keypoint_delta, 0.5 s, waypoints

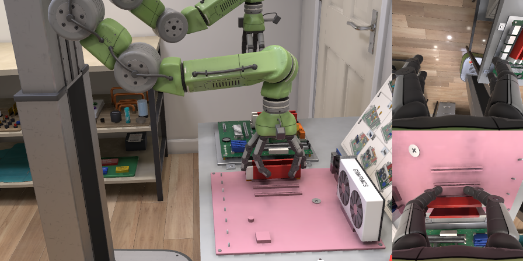R 166 546 986, 0 100 -4, -100 0 0, 40, tips 18 -37 150, 18 19 146, -18 72 146, -18 -71 147. L 173 420 1534, 0 100 0, 6 0 -100, 126, tips 18 74 147, 18 -74 147, -18 -74 147, -18 74 147. Base. Camera 588, -2 41 91, 100 4 0

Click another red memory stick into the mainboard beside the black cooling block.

R500500500574501500426501500t500472497i500547501m500486500r500513500 L500500500 B500500500
